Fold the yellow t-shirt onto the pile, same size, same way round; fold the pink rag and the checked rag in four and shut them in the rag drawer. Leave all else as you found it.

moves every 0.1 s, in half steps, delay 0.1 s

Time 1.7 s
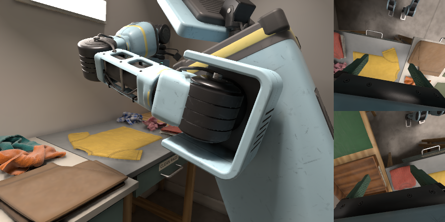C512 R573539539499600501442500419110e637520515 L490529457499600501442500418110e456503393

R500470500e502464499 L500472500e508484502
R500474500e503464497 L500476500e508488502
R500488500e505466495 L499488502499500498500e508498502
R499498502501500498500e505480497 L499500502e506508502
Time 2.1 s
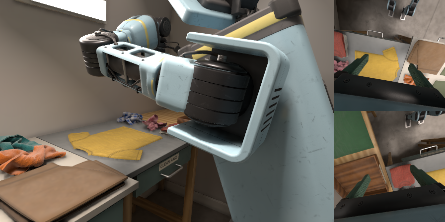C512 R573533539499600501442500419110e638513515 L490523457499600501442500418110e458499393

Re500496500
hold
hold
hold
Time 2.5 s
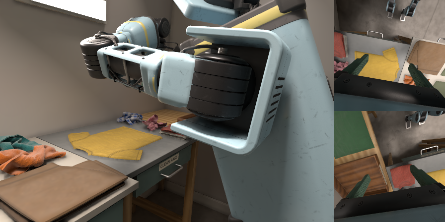C512 R573534539500600501442501419110e638510515 L490524457500600500442500418110e458501394

B502499500
B507495500
B515489500
B524483500
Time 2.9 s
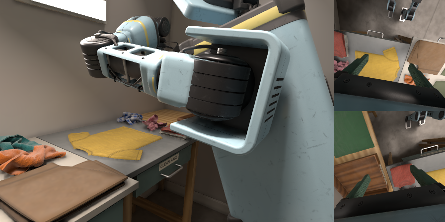C512 R572533540500600501442501419110e638510516 L489524458500600500442500418110e458501395

B532477500
L497502505 B538472500
B542469500
B546466500
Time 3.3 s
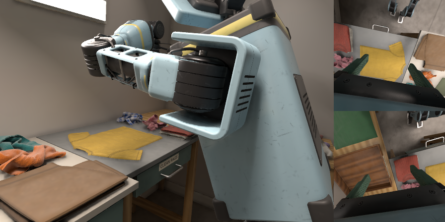C512 R566533557500600501442501419110e633510531 L483524476500600500442500418110e453501410

B548465499
B549465499
B547466500
B545467500
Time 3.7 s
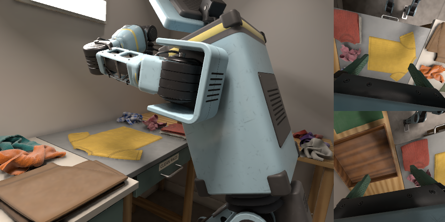C512 R558534582500600501442501419110e625510555 L475524501500600500442500418110e445501434

B541470500
B535474500
B528480500
B521485500
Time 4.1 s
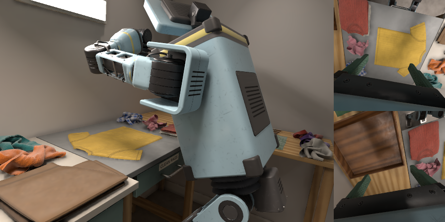C512 R551534602500600501442500419110e618510576 L468524521500600500442500418110e438501455

B513491500
hold
hold
hold
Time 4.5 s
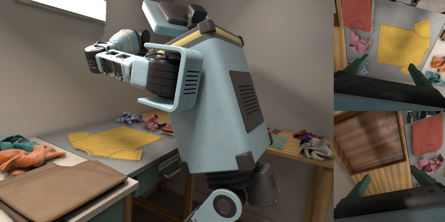C512 R549534608500600501442500419110e615510583 L466524526500600500442500418110e435501463

hold
hold
R499502502
hold
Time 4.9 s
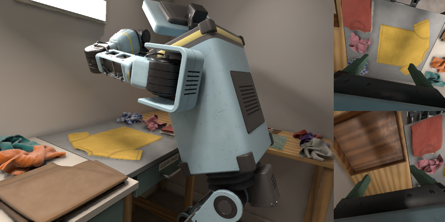C512 R549534607500600501442501419110e615510583 L466524525500600500442500418110e435501462

hold
hold
hold
L500508484500506500460e488496484
L499514465500514500460e474492466
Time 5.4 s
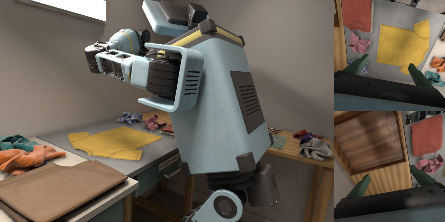C512 R549534607500600501442501419110e615510583 L466524525500600500442500418110e435501462

L496520451500518500460e467482452
L496524447500520500460e467476446
L497528441500524500460e467476439
L499538435500528500469e467486437
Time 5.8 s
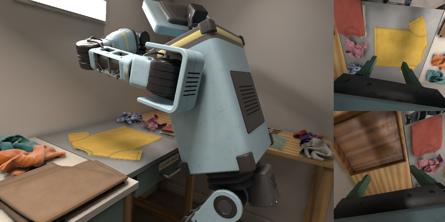C512 R549533607500600501442501419110e615510583 L466528516499600500433500426062e429497453

L500540432500530500500e469502440
L500544430499530498500e471518445
L502552432499532498500
L502554432500534500500
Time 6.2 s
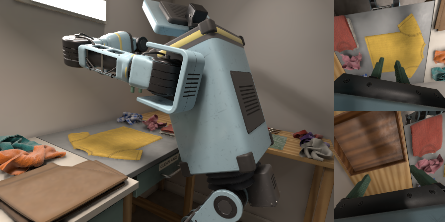C512 R550534607500600501442501419110e615510583 L466537501500600500418500443031e422497440

L503558435500536500500
L504560437498536499500
L507564442498536499500
L510566449500534500500
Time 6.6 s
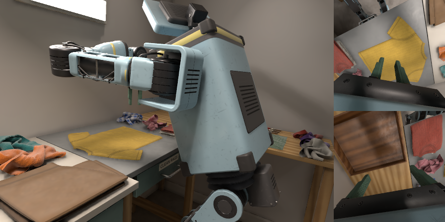C512 R549534607500600501442501419110e615510583 L467550487500600500406500466031e417506429

L510568453500526500500
L512570456500520500500
L510570461500516500500
L509570465498512499500
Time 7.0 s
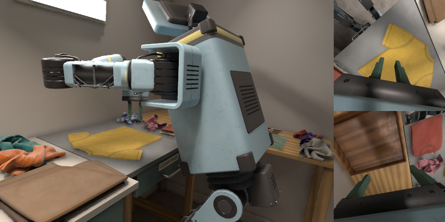C512 R549534607500600501442501419110e615510583 L469565476500600500401500487031e416516421

L510570470498510499500
L510568472500510500500e502536478
L508562477502510501500
L507556481500510500500
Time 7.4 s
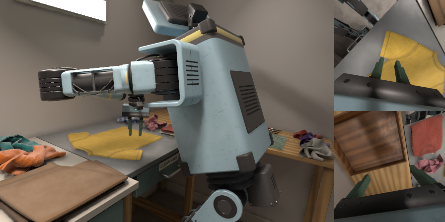C512 R549534607500600501442501419110e615510583 L471580470500600500400500496031e416525416

L508548486500508500500
L507540489500506500500
L503524495
hold
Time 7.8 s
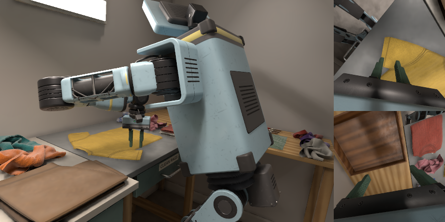C512 R549534607500600501442501419110e615510583 L473591466500600500400500502031e417532413

hold
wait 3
R500502500
R501506498500498500500
R501508498499498502500
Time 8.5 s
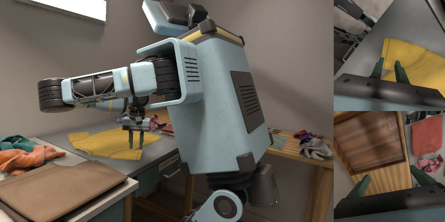C512 R549534607500600501442501419110e615510583 L473591466500600500400500502031e417532413

R502508499498498501500
R503510497498496501500
R501512496498496501500
R499514496497496503500
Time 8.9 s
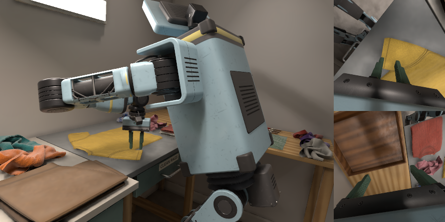C512 R550536606499600500444499417110e616512582 L473591466500600500400500502031e417532413

R499516496497494503500e503516497 Le500500500
R498518493497494503500e503520497
R496520491497492503500e501520496
R494524490495490505500e505520495
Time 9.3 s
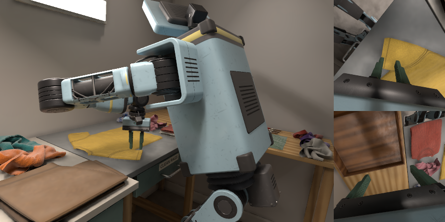C512 R549540605496600497448496415110e617514581 L473592466500600500400500502031e417532413

R490524489496490507500e501522496
R489526487495490505500e503522497
R486526484494488507500e496524499
R482528481494486507500e496528499
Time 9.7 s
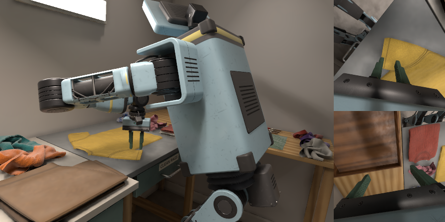C512 R547545602493599493455491411110e618519581 L473591466500600500400500502031e417532413

R479528480495484509500e499528498
R475530479494484509500e489530501
R470528473494482509500e487532503
R465528470495480511500e485532502
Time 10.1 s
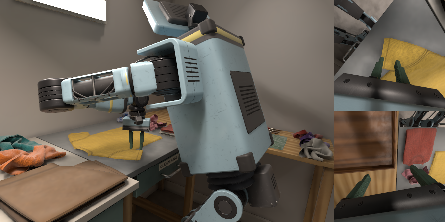C512 R542551598488598488467484407110e616525581 L473591466500600500400500502031e417532413

R459528466495478511500e482532504
R455524465495476511500e478530506
R452522462494474513500e473530507
R449520459494474513500e469530508
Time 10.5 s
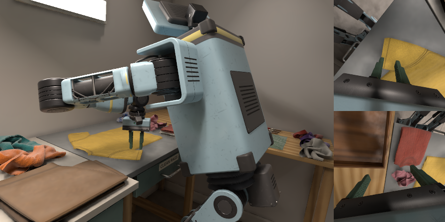C512 R533557590482597481485479403110e612531582 L473591466500600500400500502031e417532413

R448516455495472511500e464528511
R445514450497470512500e460526512
R444512448498468514500e458522511
R444506446498466514500e455516513
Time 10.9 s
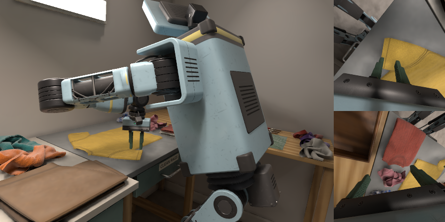C512 R521560580479594474509476403110e605537584 L473591466500600500400500502031e417532413

R447504444499466512500e453512514
R448502440501466511500e450506516
R450500439503464511500e448502515
R452498440503464511500e448496515
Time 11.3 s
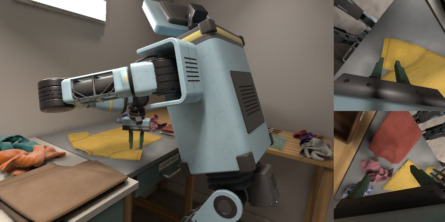C512 R509561567478593469536478409110e594540587 L473591466500600500400500502031e417532413

R458496441504464509500e448492515
R464496441506464510500e448488515
R468496442508464508500e448482515
R473496445509466506500e449478513
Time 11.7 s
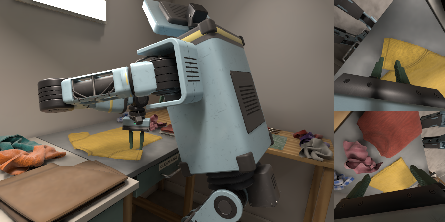C512 R501561554481593468561485422110e582539590 L473592466500600500400500502031e417532413

R479496449509466506500e452476510
R482500452509466505500e452472510
R487500457512468503500e452468508
R492500461512468503500e457462507
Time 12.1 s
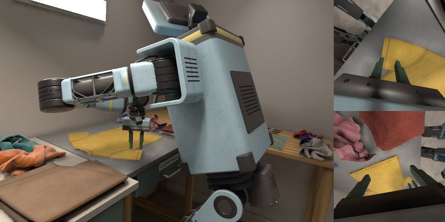C512 R496560543485594471579493439110e571533593 L473591466500600500400500502031e417532413

R495502465512470501500e462460509
R500504471512472501500e464460505
R500504475512474501500e467462501
R503504480513476499500e467460499
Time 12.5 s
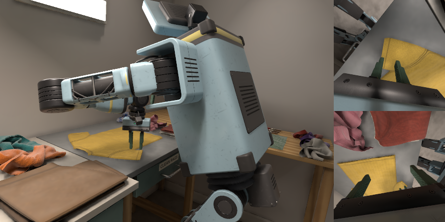C512 R495561536490597477591499458110e562525594 L473591466500600500400500502031e417532413

R504504485513478497500e471460500
R507506489513480497500e475460500
R508506492511482499500e478462496
R509506496511484497500e484466500
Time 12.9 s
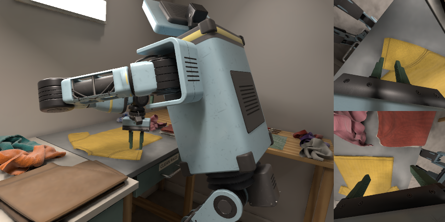C512 R497562533494599486596502473110e556517594 L473591466500600500400500502031e417532413

R509504498511484497500e484466498
R506504500509486496500e488468499
R506504502509488498500e488472497
R507506504509490498500e492476498
